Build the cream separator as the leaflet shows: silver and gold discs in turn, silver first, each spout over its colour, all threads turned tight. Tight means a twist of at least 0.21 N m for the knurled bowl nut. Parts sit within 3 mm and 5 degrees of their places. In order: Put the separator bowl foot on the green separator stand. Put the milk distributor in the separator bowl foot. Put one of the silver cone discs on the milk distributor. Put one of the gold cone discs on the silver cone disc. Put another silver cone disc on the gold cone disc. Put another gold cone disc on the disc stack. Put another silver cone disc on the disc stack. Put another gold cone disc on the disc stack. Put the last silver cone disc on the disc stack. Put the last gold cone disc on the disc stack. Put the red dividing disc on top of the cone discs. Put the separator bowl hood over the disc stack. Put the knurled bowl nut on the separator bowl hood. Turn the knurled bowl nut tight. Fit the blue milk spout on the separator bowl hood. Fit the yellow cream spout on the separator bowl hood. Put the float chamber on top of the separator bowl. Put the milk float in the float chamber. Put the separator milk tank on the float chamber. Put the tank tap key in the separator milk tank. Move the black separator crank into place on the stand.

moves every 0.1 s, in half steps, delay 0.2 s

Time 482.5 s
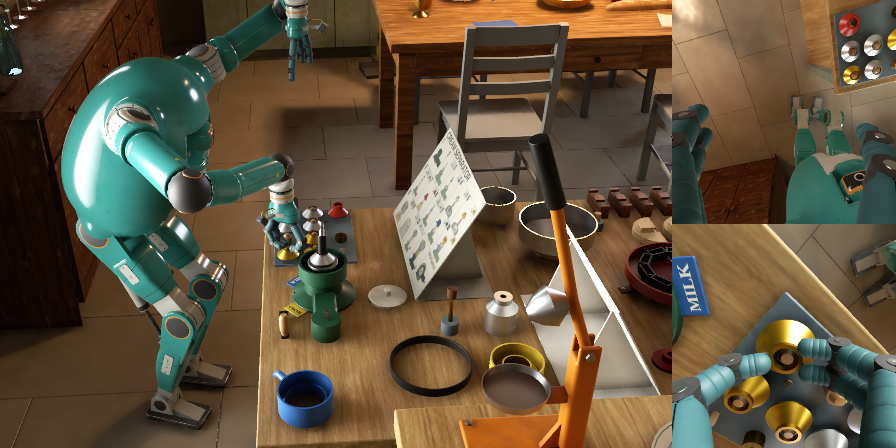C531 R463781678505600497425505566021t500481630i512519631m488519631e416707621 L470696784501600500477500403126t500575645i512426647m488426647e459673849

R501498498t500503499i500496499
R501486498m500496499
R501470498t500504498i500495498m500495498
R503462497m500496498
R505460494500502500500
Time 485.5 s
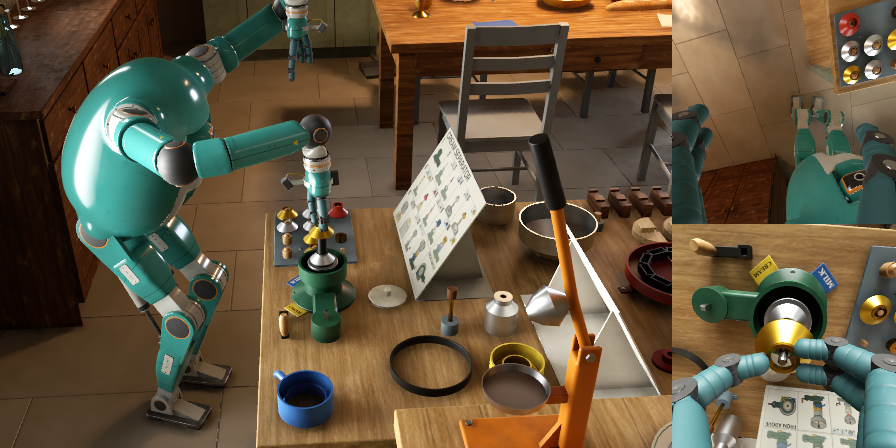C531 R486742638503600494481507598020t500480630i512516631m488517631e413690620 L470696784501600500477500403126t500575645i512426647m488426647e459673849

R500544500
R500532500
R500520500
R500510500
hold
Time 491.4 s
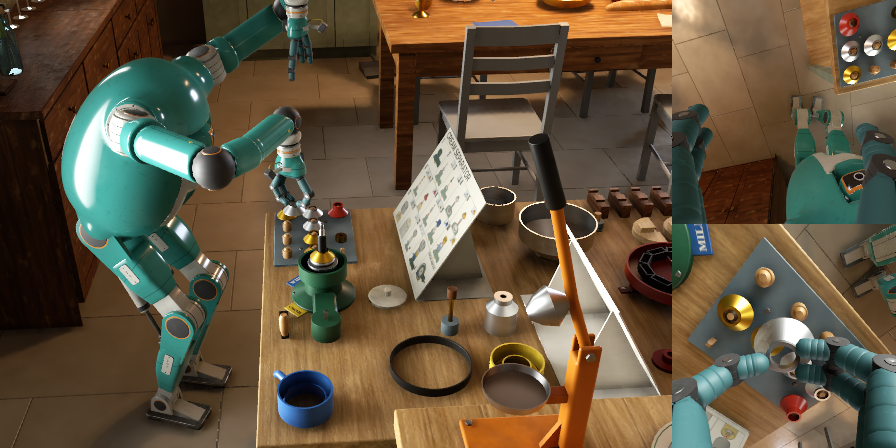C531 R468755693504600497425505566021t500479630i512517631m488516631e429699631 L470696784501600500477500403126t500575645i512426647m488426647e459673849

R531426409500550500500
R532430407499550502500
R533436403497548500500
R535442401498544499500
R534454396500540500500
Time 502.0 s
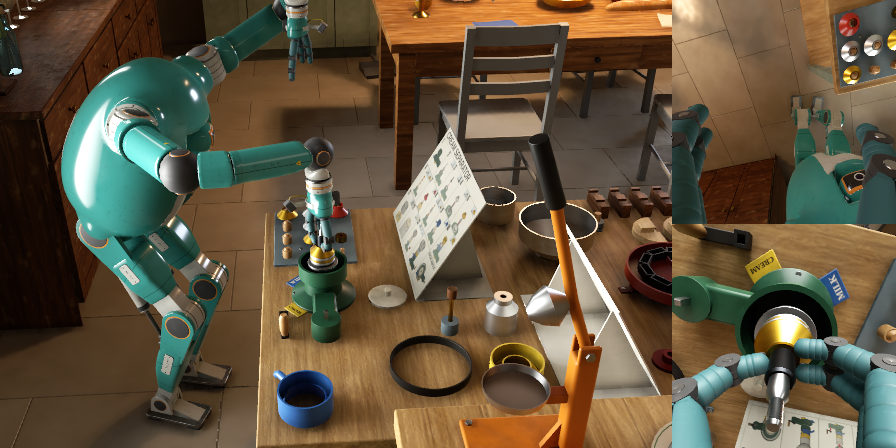C531 R486753638502600494467506594020t500479630i512516631m488516631e414695619 L470696784501600500477500403126t500575645i512426647m488426647e459673849

R493480499t500492500i500510500m500509500
R473472498500498500500t500495500
R453470500500494500500
R442480520500490500500
R443494547500486500500
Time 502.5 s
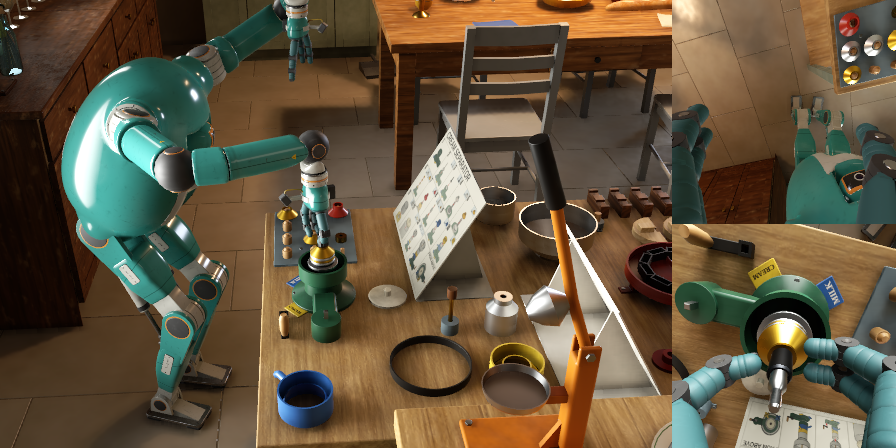C531 R483748638502600494466506594035t500473630i512525631m488524631e412693618 L470696784501600500477500403126t500575645i512426647m488426647e459673849

R459512581500480500500
R475526606502474501500e527506512
R492538620502468501500e551514524 Le499498502
R503542622502466501500e564524532
R510544623503466500500e572528544 Le497498503
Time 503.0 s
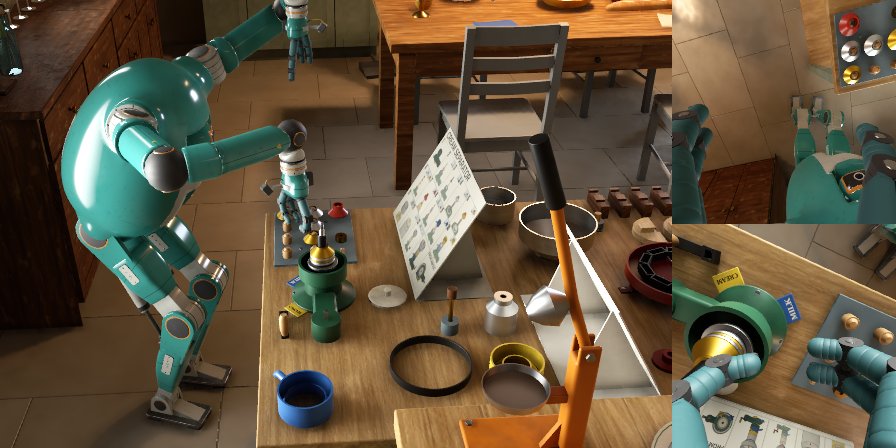C531 R472750657503600494450506586037t500473630i512526631m488526631e407691616 L470696784501600500477500403126t500575645i512426647m488426647e459673849

R512550621502466501500e578532554
R517544621503468500500
R517554618502470501500
R520552615501474498500
R519552609501478498500
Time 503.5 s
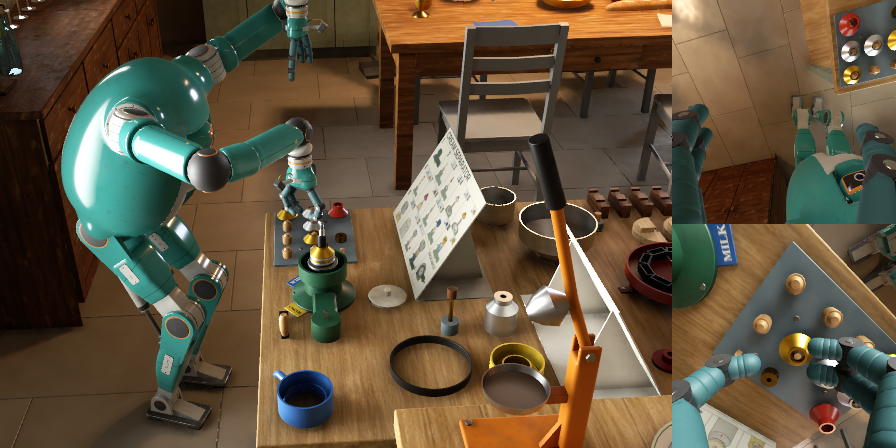C531 R475763689504600496426505567037t500473630i512526631m488526631e427699629 L470696784501600500477500403126t500575645i512426647m488426647e459673849

R516548588501486498500
R513542563
R506534534
R503526513
hold
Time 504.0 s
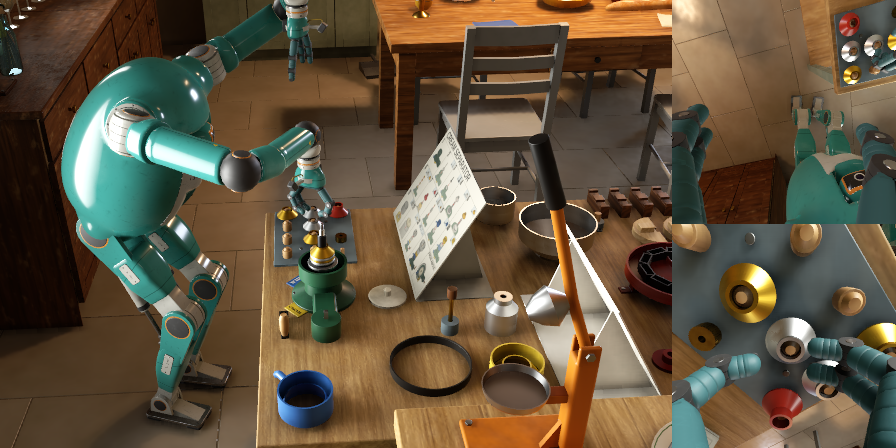C531 R479774712505600497417505556037t500473630i512526631m488526631e441709647 L470696784501600500477500403126t500575645i512426647m488426647e459673849

R500504500
hold
hold
R500508497500498500500t500507500i500494500m500494500
R498516499e502502501
R500518500
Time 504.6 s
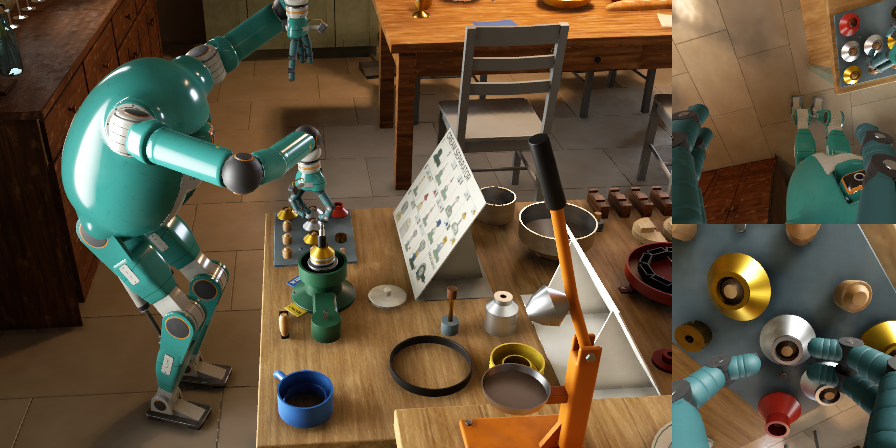C531 R479778713505600498417506556037t500473630i512526631m488526631e442711649 L470696784501600500477500403126t500575645i512426647m488426647e459673849

R502514501i500494500m500494500
Ri500494500m500494500
Rt500501500i500494500
Rt500499499i500499499m500499499
Rt500501498i500498498m500498498
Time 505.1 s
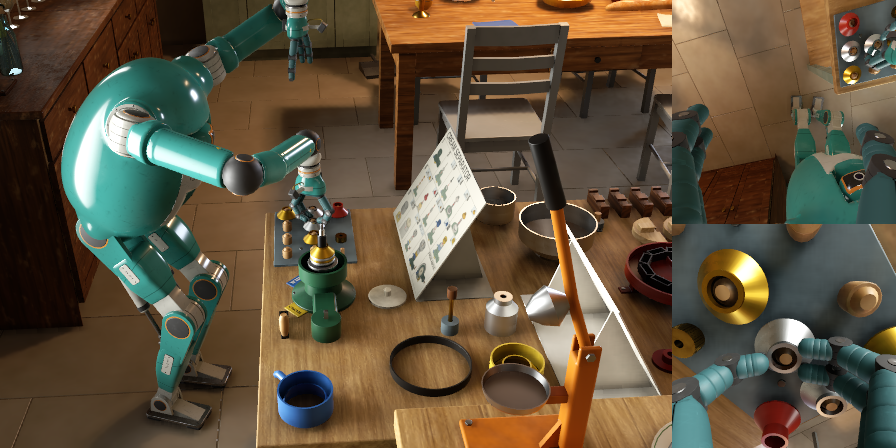C531 R479781714505600498417506555023t500479630i512519631m488518631e442712649 L469696784501600500477500403126t500575645i512426647m488426647e459673849

Rm500499498
Rt500503499i500496499m500496499
hold
hold
hold
R503498497
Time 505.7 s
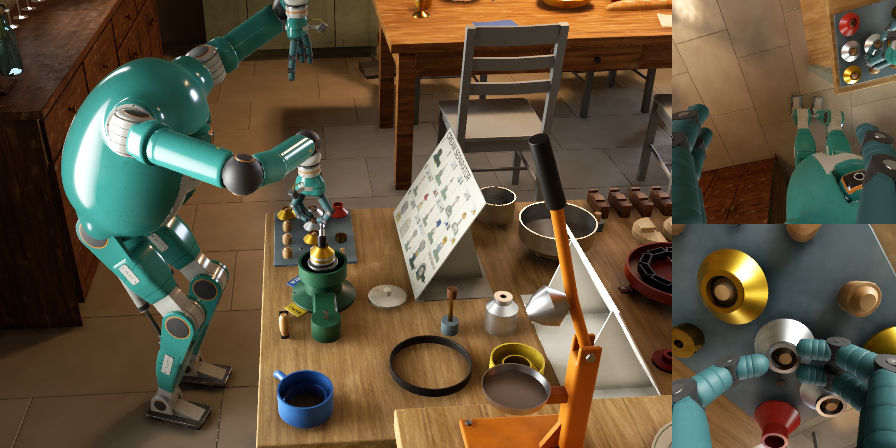C531 R479781714505600498417506555021t500479629i512517630m488517630e442712649 L469696784501600500477500403126t500575645i512426647m488426647e459673849

R503486497
R501474498t500503499
R498468499t500505498i500496498m500496498
R501464493
R503458477500504503500t500506497i500495498m500495498
R505448460500508503500t500507497m500494498
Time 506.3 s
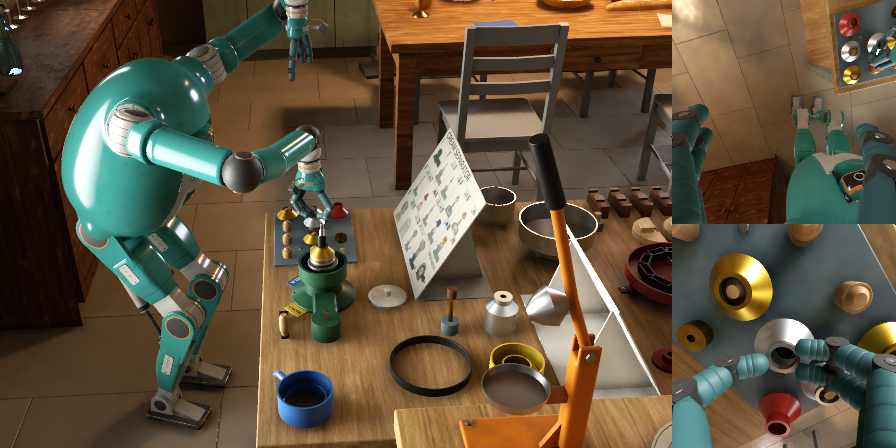C531 R479776713505600498417506556021t500479630i512517631m488516631e442710648 L470696784501600500477500403126t500575645i512426647m488426647e459673849

R506434440500516500500
R507424425500524500500
R509418417500530500500e463446454
R509418414500534500500e460446457
R509420411499536502500
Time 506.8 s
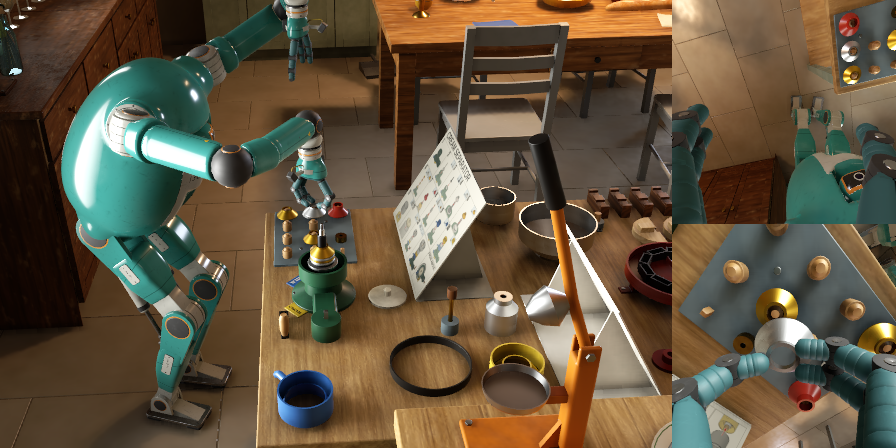C531 R480761701504600497424505565020t500479630i512517631m488516631e436701639 L470696784501600500477500403126t500575645i512426647m488426647e459673849

R508424408499536502500
R511428405500538500500
R511432402500538500500
R512438398499536502500
R510446394499532502500
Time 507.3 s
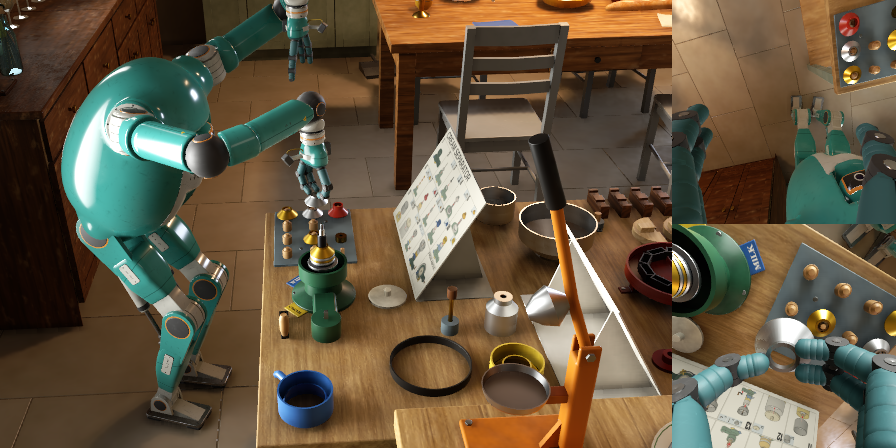C531 R483740676503600496449505586020t500479630i512517631m488516631e425690629 L470696784501600500477500403126t500575645i512426647m488426647e459673849

R511460390498530499500
R509476391498524499500e471486484
R510498407497516500500
R509514427498510499500
R504526457
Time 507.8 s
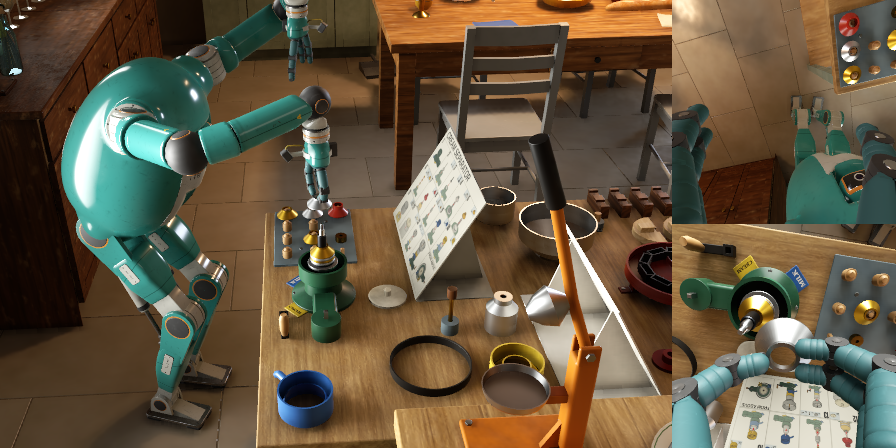C531 R485727648502600496476504597020t500479630i512517631m488516631e417685623 L470696784501600500477500403126t500575645i512426647m488426647e459673849

R501524483
R500516497
hold
hold
hold
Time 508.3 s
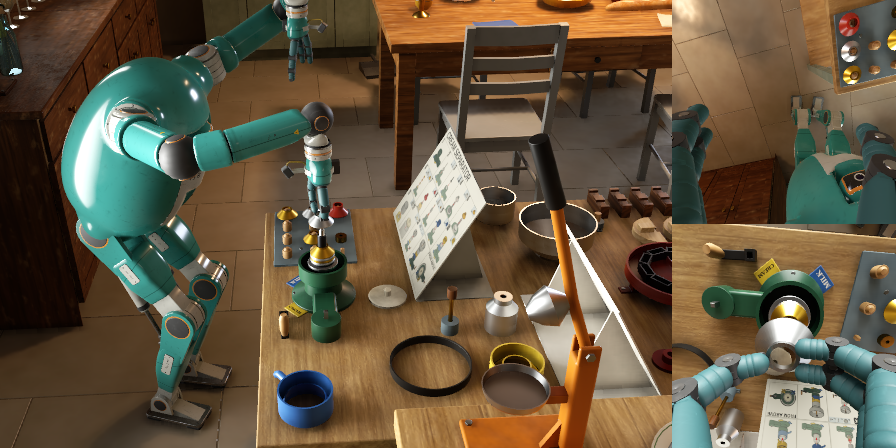C531 R487732637502600495480505598020t500479630i512517631m488516631e414687621 L470696784501600500477500403126t500575645i512426647m488426647e459673849

R500516503497500500500
R502534507
R501554506498500499500
R500566503
R500564500
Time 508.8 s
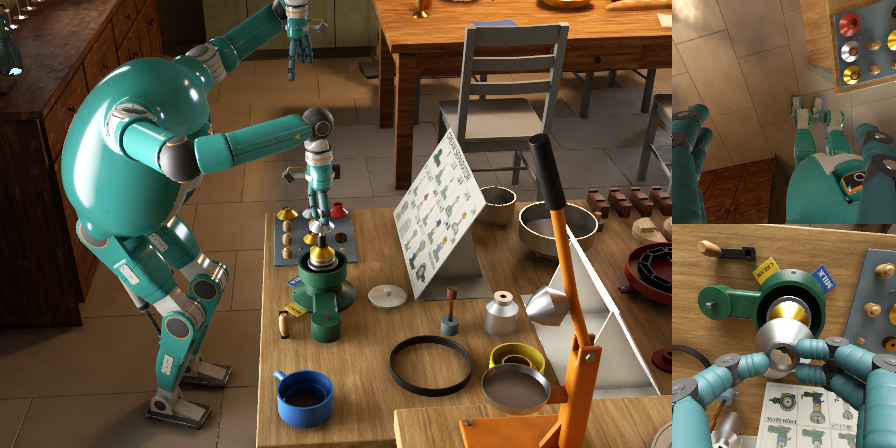C531 R487737638502600494480506598020t500479630i512517631m488516631e415688621 L470696784501600500477500403126t500575645i512426647m488426647e459673849

R499554502
R500538500e497506497
R500524500e498502499
R500510500
hold
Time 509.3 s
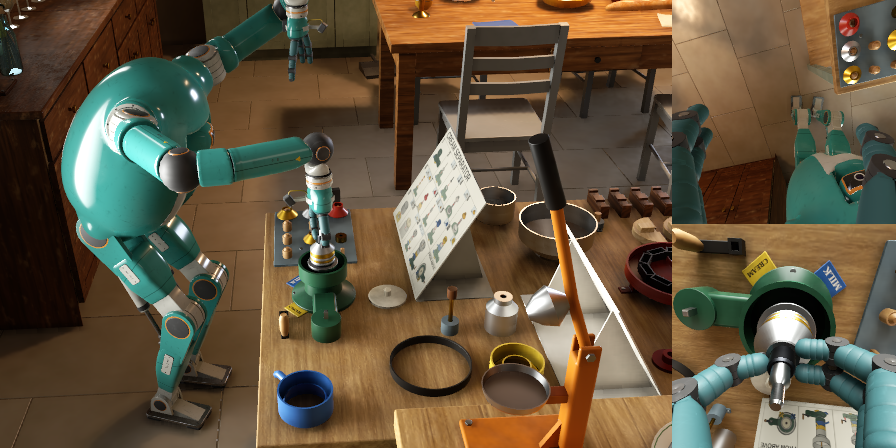C531 R487751638502600494480507598020t500479630i512517631m488516631e414694619 L470696784501600500477500403126t500575645i512426647m488426647e459673849

hold
R500500500t500504498i500497500m500497499
R500498500t500499500i500499500m500499500
Rt500498500i500502500m500502500
R500496500t500497500i500503500m500503500
R502486501t500495500i500506500m500507500
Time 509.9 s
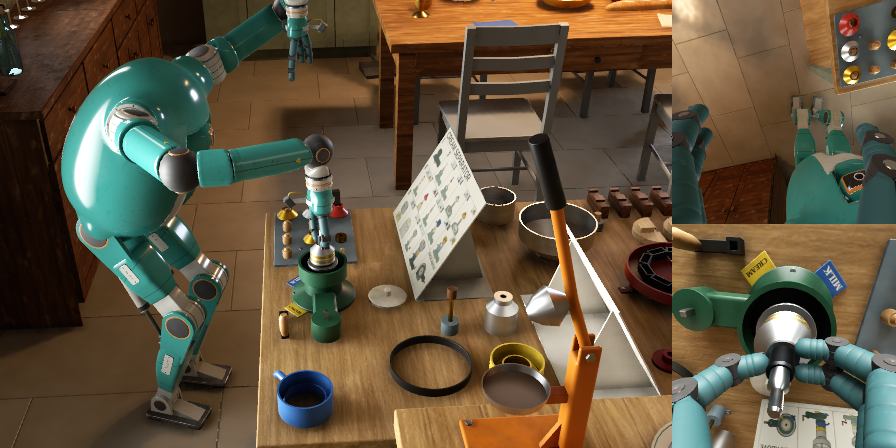C531 R487752638502600494480507598020t500479630i512517631m488516631e414694619 L470696784501600500477500403126t500575645i512426647m488426647e459673849

R506474502t500494500i500508500m500510500
R520464514500496500500t500496500
R532462527500490500500m500505499
R533478551500484500500
R523500573500480500500
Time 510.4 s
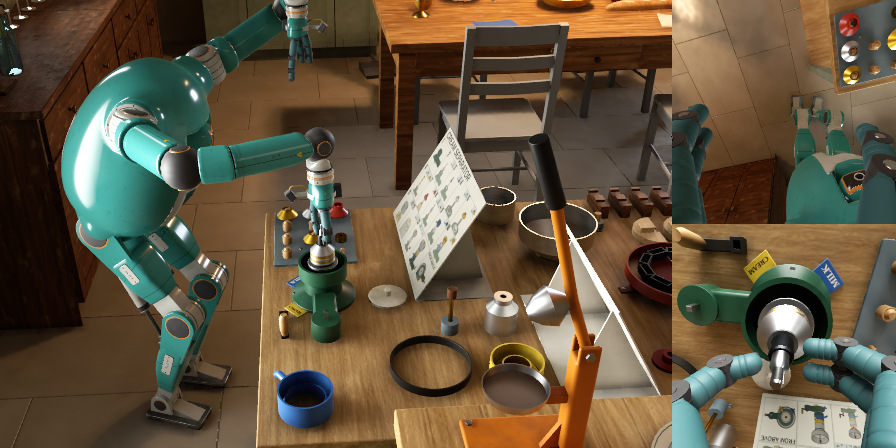C531 R489747639503600494479507598034t500473630i512524631m488524631e416692621 L470696784501600500477500403126t500575645i512426647m488426647e459673849

R506526593500472500500
R490546603502464501500e528516520
R477560606502460501500e524522518
R472564604502460501500e522524518
R467568600502460501500
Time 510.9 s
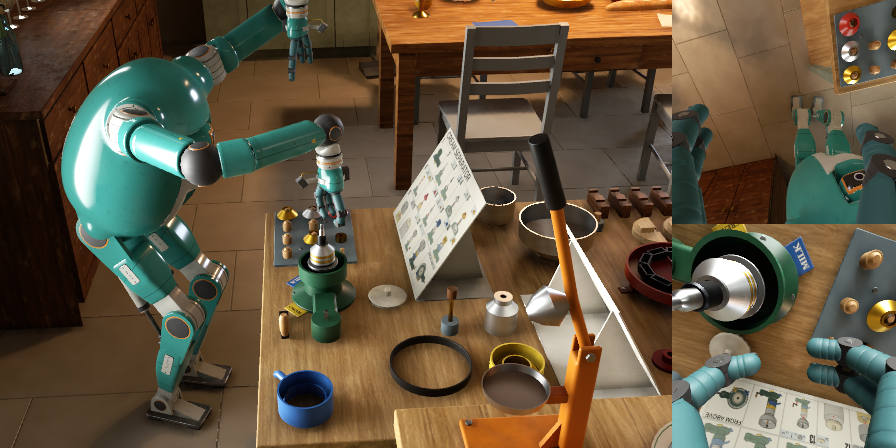C531 R492749660503600495458506590037t500472630i512526631m488526630e425694627 L470696784501600500477500403126t500575645i512426647m488426647e459673849

R467566597502462501500
R466572591502468501500
R469564581503476500500
R475552562502486501500
R482540544
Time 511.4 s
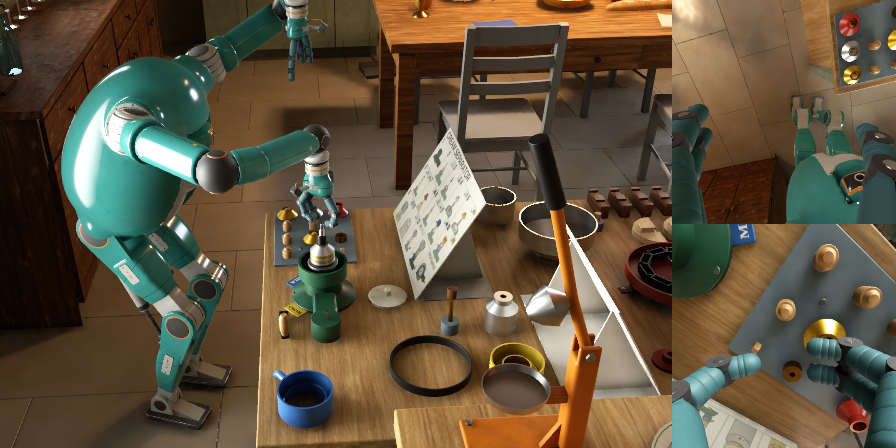C531 R484767686504600496429505571037t500472630i512526631m488526630e431703633 L470696784501600500477500403126t500575645i512426647m488426647e459673849

R492530522
R496524507
R500512500
hold
hold
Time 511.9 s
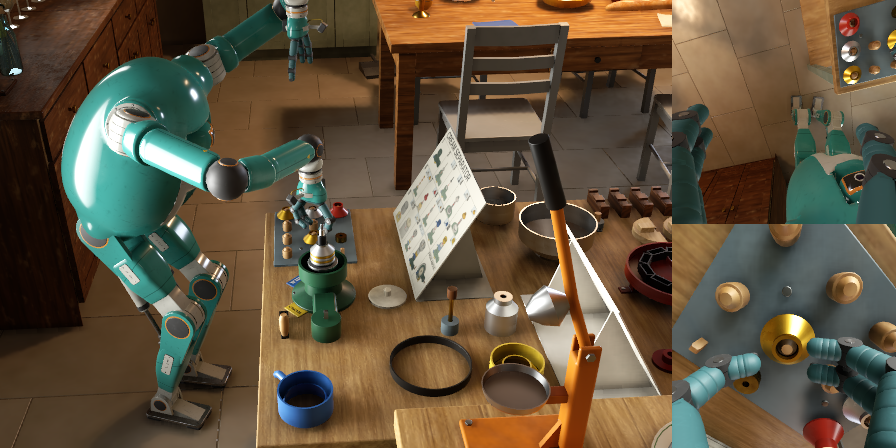C531 R480777696504600497425505566037t500472630i512526631m488526630e434709638 L470696784501600500477500403126t500575645i512426647m488426647e459673849

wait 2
R500508500t500508499i500494499m500495500
R498516499500500497500
R498518499
R501512498i500495500m500495500
R500508500i500495500m500495500
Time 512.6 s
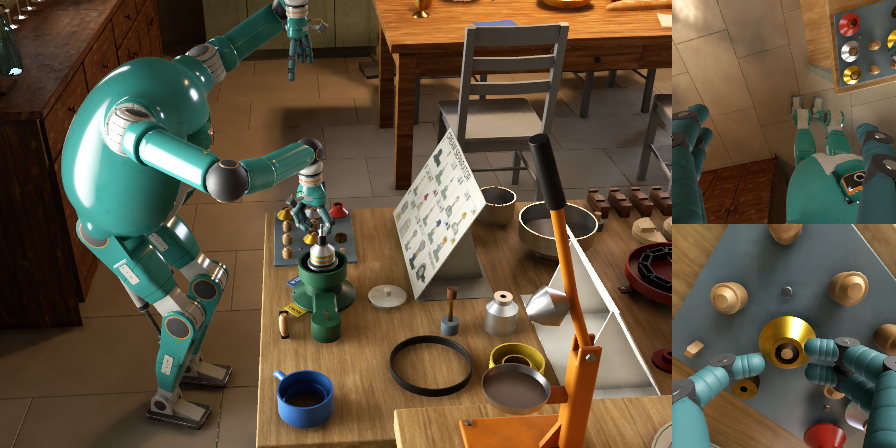C531 R480779696504600497425505566031t500476630i512524631m488524630e434710638 L470696784501600500477500403126t500575645i512426647m488426647e459673849

hold
Rt500497500i500500501m500501500
Rt500500499i500499499m500500499
Rt500501499m500499499
Rt500503499i500497499m500497499
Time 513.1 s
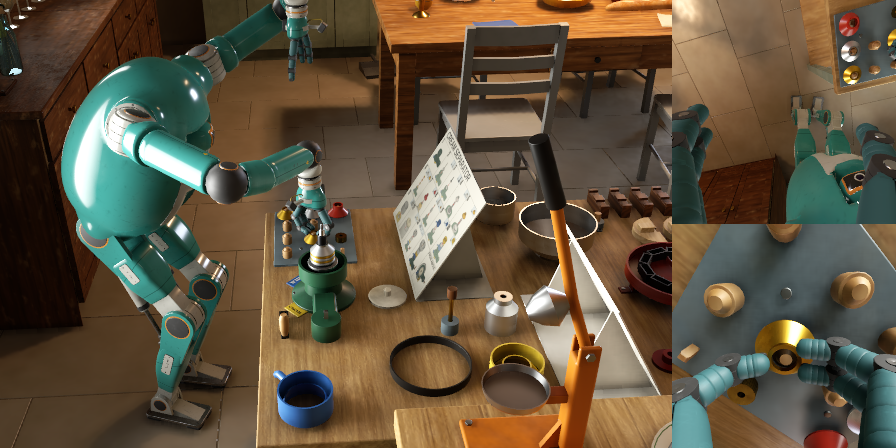C531 R480781696505600497425506566022t500480629i512518631m488519630e434711638 L470696784501600500477500403126t500575645i512426647m488426647e459673849

hold
hold
R501500498m500497500
R501496498t500503499i500497499
R501482498t500504499m500496499
R501468498i500496499
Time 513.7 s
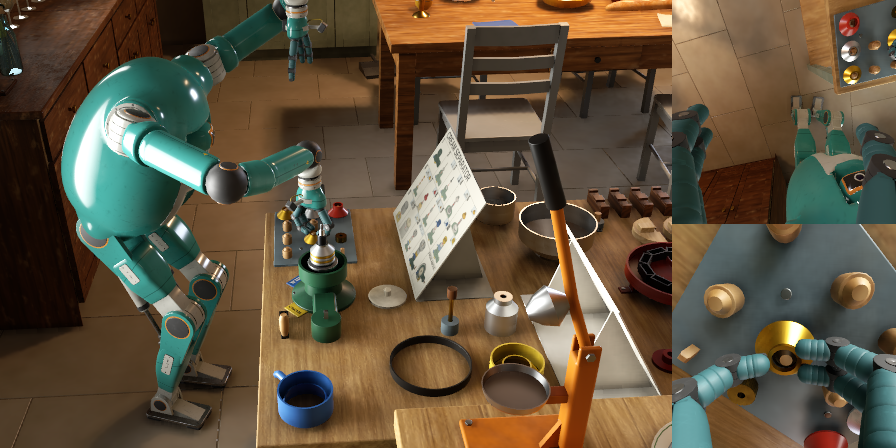C531 R480781696505600497425506566021t500480629i512517630m488518630e434711637 L470696784501600500477500403126t500575645i512426647m488426647e459673849

R501462496
R502460491i500497499e496472492
R504444473500508500500e488462483
R507426454500516500500
R508410437500524500500
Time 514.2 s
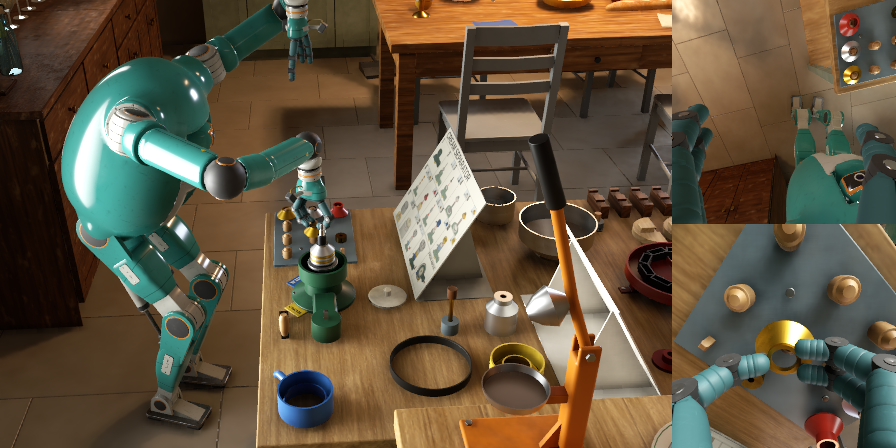C531 R480773695505600497425506566020t500480629i512516630m488518631e434707636 L470696784501600500477500403126t500575645i512426647m488426647e459673849

R510402425500530500500
R512400416500536500500
R512404414502540501500
R511408408499540502500e464452478
R512416401499540502500
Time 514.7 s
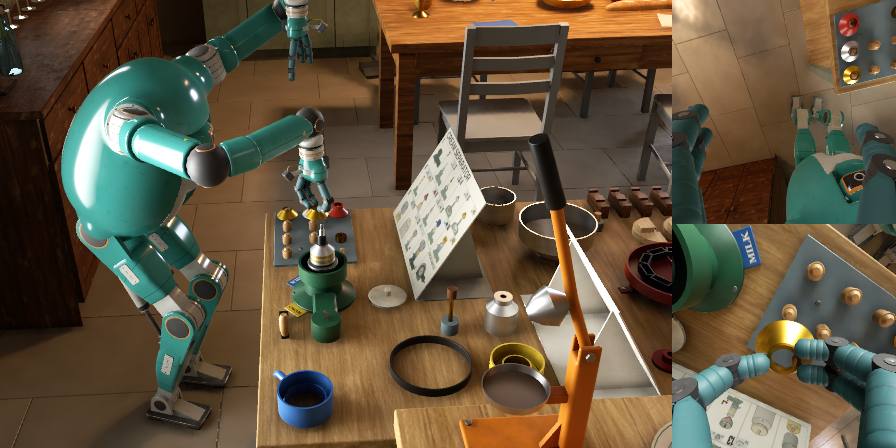C531 R483750678505600496443506582020t500480630i512516630m488518631e426695628 L470696784501600500477500403126t500575645i512426647m488426647e459673849

R513428394500536500500
R512448388500532500500
R508474395499522502500
R506500411497514500500
R505520444t500505497i500496499m500496498
